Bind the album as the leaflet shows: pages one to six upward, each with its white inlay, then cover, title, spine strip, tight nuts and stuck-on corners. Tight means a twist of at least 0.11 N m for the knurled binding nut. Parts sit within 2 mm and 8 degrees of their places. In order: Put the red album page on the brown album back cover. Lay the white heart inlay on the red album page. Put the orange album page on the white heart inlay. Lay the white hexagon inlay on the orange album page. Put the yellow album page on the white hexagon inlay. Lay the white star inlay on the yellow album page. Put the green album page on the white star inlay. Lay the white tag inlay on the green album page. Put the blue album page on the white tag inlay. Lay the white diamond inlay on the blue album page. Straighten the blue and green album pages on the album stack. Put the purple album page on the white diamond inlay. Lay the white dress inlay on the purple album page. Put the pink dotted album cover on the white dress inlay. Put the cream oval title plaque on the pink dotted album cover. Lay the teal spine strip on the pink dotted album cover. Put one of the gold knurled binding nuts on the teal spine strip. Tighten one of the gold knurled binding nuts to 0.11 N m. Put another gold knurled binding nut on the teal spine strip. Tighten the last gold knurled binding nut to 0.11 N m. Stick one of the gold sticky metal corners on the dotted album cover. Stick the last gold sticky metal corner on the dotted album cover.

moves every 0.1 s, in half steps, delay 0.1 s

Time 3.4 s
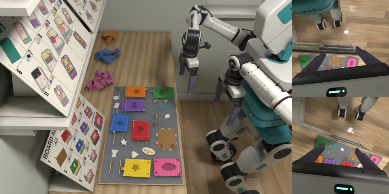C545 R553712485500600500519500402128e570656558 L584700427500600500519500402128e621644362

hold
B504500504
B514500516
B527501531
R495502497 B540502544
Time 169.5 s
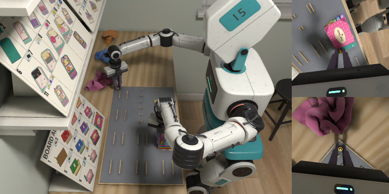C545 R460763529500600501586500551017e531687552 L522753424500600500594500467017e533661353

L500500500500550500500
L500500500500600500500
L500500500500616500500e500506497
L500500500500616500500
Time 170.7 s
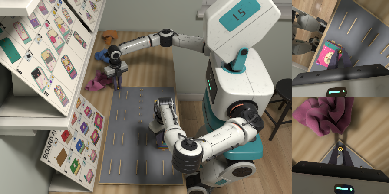C545 R460763529500600500586500551017e531687552 L522753424500600500413500450017e533665352

L500500500500618500500e499502502
L500500500500616500500
L500500500500616500500
L500500500500618500500e499502502
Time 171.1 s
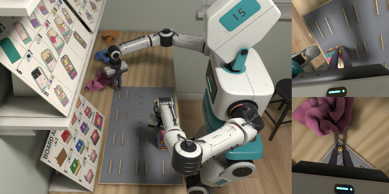C545 R460763529500600501586500551017e531687552 L522753424500600500411500546017e533667352

L500500500500618500500
L498500499500618500500
L498500499500618500500e500502500
L497500500502616501500
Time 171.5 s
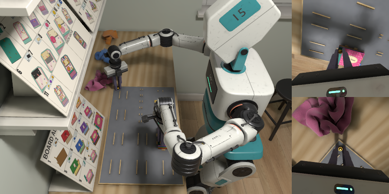C545 R460763529500600501586500551017e531687552 L522753424500600500481500598017e533668352

L499500502502616501500
L499500502500618500500e500502497
L499500502500618500500
L499500502502610501510
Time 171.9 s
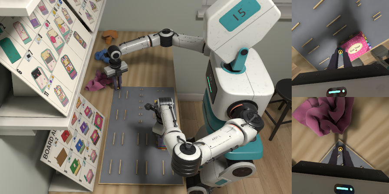C545 R460763529500600501586500551017e531687552 L522753424500600499565500576017e533669351

L499500502502568501509
hold
hold
L500500500500500500500
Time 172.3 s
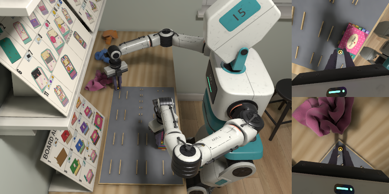C545 R460763529500600501586500551017e531687552 L522753424500600500585500553026e533670351

hold
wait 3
L500500500500450500500e500490503
L500500500500400500500
L500500500500384500500
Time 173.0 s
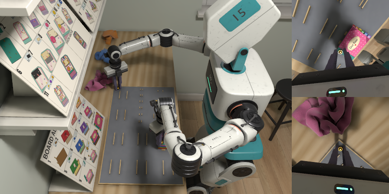C545 R460763529500600501586500551017e531687552 L522753424500600500560500580026e533669351

L501500498500384500500e499494504
L500500500500382500500
L500500500500382500500
L500500500500382500500e500494500
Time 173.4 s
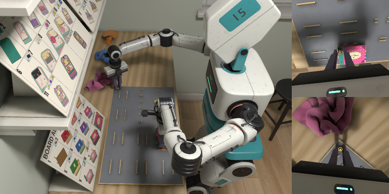C545 R460763529500600501586500551017e531687552 L522753424500600500474500597026e533668352

L500500500500384500500
L500500500500384500500
L500500500500382500500e500492503
L500500500500382500500
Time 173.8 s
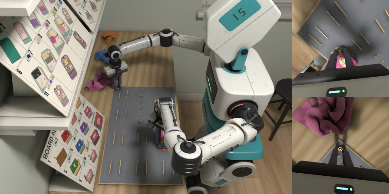C545 R460763529500600501586500551017e531687552 L522753424500600500409500540026e533667352

L502500501500384500500
L500500500500384500500e500496500
L500500500500382500500
L500500500500382500500e500490503
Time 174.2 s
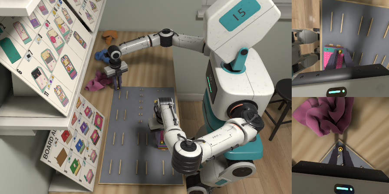C545 R460763529500600501586500551017e531687552 L522753424500600500411500454026e533666352

L500500500500382500500
L500500500500382500500
L500500500501384498500e502492501
L500500500503384500500
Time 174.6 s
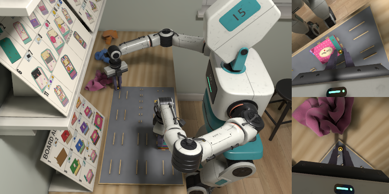C545 R460763529500600501586500551017e531687552 L522753424500600500481500402026e533664353

L500500500500382500500
L500500500500382500500e500492503
L500500500500384500500
L502500501500384500500
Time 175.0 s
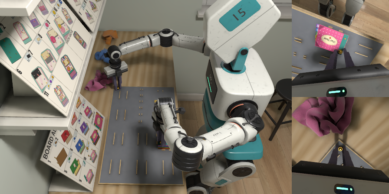C545 R460763529500600501586500551017e531687552 L522753424500600500564500423026e533663353

L500500500500390500474e500492503
L500500500500432500500
L500500500500476500500
hold
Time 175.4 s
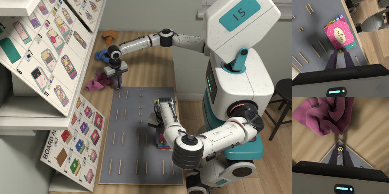C545 R460763529500600501586500551017e531687552 L522753424500600500594500467026e533662353

hold
hold
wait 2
L500500500502550501500
L500500500500600500500e501504496
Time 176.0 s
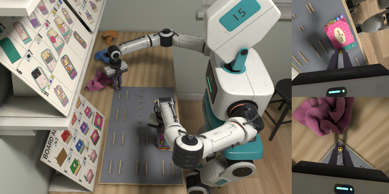C545 R460763529500600501586500551017e531687552 L522753424500600500592500462017e533663353

L500500500500616500500
L500500500500616500500
L500500500500618500500e500504497
L499500502500618500500
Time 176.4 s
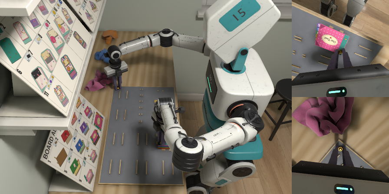C545 R460763529500600501586500551017e531687552 L522753424500600500540500408017e533664352

L499500502500618500500
L499500502500618500500e500504497
L499500502500616500500
L499500502500616500500
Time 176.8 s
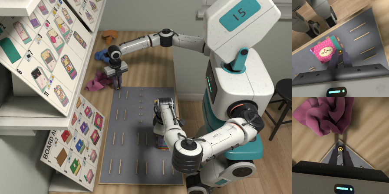C545 R460763529500600501586500551017e531687552 L522753424500600500444500417017e533665352

L499500502502618501500e500504500
L499500502502618501500
L499500502500618500500
L499500502500618500500e499502502
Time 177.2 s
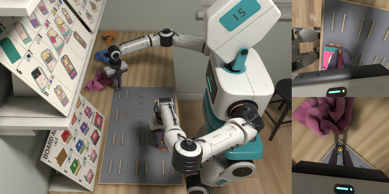C545 R460763529500600501586500551017e531687552 L522753424500600500400500492017e533667352

L500500500500618500500
L500500500500616500500
L500500500500616500500e500502500
L500500500500618500500
